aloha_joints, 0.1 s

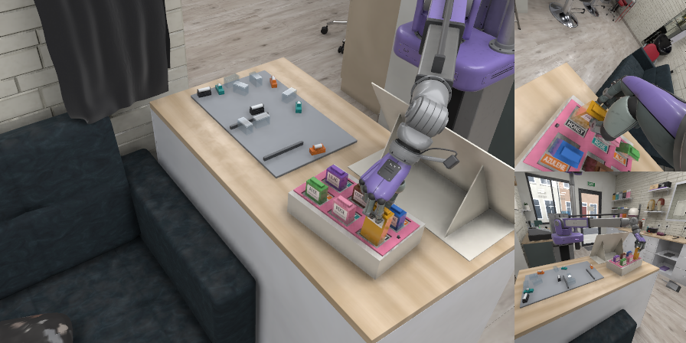R joints -35 93 274 -19 -69 30, 753 444 1041, -10 -11 -99, 99 12 -11, 21, tips 15 27 122, 24 63 123, 7 63 123, -8 29 64, -17 31 56. Torso joints 709. Base. Camera 1453 959 1869, -44 -61 -65, -82 58 1
[-0.617, 1.631, 0.274, -0.339, -1.201, 0.517, 0.22, 0.015, 0.027, 0.122, 0.024, 0.063, 0.123, 0.007, 0.063, 0.123, -0.008, 0.029, 0.064, -0.017, 0.031, 0.056, 0.709, 0.000, 0.000, 0.000]

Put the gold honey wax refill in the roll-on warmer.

[-0.603, 1.625, 0.268, -0.305, -1.176, 0.512, 0.06, 0.015, 0.042, 0.117, 0.023, 0.055, 0.121, 0.006, 0.054, 0.119, -0.008, 0.029, 0.063, -0.016, 0.031, 0.057, 0.709, 0.000, 0.000, 0.000]
